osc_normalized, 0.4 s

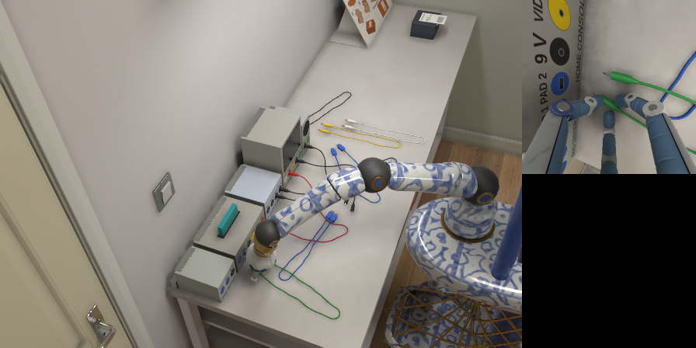R 615 365 838, 27 -10 -96, -90 34 -29, 20, tips 0 -17 146, 16 9 147, -15 9 147. Base. Camera 68 1230 2287, 35 -61 -71, -90 -43 -8

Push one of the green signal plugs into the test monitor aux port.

[0.022, -0.008, -0.004, 0.000, 0.000, 0.000, 0.70, 0.000, -0.016, 0.002, 0.000, 0.000, 0.000, 0.000, 0.000, 0.000, 0.000, 0.000, 0.000]
